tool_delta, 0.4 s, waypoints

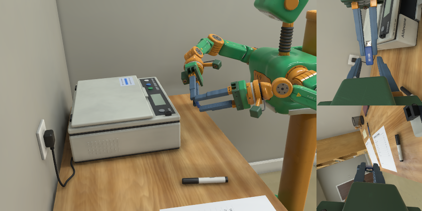R 99 358 848, -8 36 -93, 35 88 31, 17. L 115 360 821, -94 27 23, 33 89 32, 36. Camera 571, -2 40 91, 100 4 0

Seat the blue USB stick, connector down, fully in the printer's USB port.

R500499498501499501483 L507497460502509471500
